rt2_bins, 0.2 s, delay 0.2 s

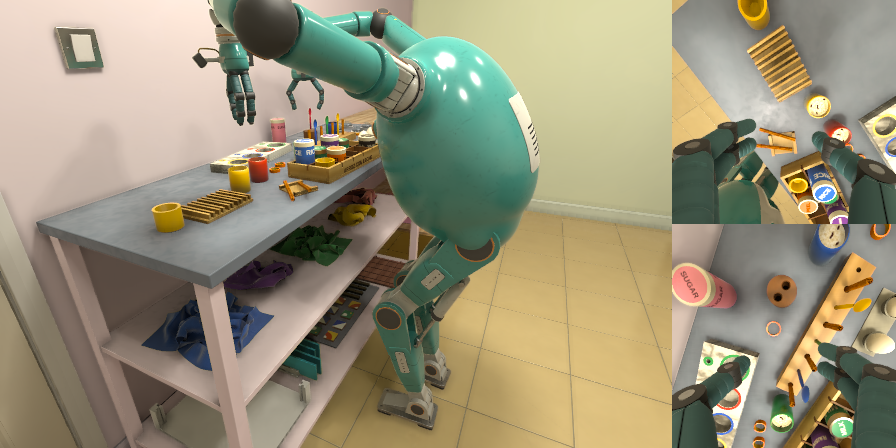R 535 -180 997, 3 -9 -100, -88 -48 2, 74, tips 0 -46 145, 12 45 146, -12 45 146. L 370 360 1045, 0 1 -100, 83 -56 -1, 61, tips 0 40 145, 12 -38 147, -12 -38 147. Base. Camera -236 1030 1167, 44 -80 -41, -88 -47 -3

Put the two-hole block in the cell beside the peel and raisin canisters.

0 139 108 110 133 129 133 105 128 128 128 128 128 128 128 128 128 128 128 128 128 128 128 130 128 128 128 128 128 128 128 128 128 128 128 128
